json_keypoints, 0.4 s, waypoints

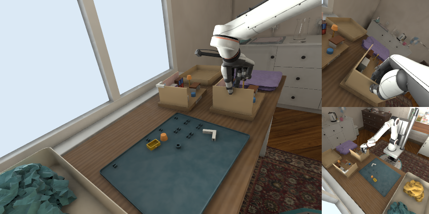R 565 -213 145, -1 -6 -100, -1 -100 6, 1, tips 21 56 176, 33 78 178, 8 79 177, -14 61 80, -31 59 72. Base. Camera 337 532 486, 60 -65 -47, -78 -61 -14
{"arm": {"points": [566.5, -206.0, 264.5, 564.9, -202.4, 144.1, 564.7, -223.1, 145.3], "thumb": [21.4, 56.4, 176.3], "index": [32.8, 78.2, 177.5], "middle": [8.4, 78.7, 177.2], "ring": [-14.3, 61.0, 79.8], "little": [-31.1, 59.3, 72.3]}, "base": [0.0, 0.0, 0.000]}

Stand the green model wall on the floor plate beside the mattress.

{"arm": {"points": [563.8, -205.7, 264.6, 562.7, -202.5, 144.2, 562.5, -222.4, 145.3], "thumb": [24.6, 72.5, 170.6], "index": [31.1, 69.3, 174.0], "middle": [8.3, 71.3, 174.0], "ring": [-14.7, 60.7, 79.9], "little": [-30.3, 58.8, 72.8]}}
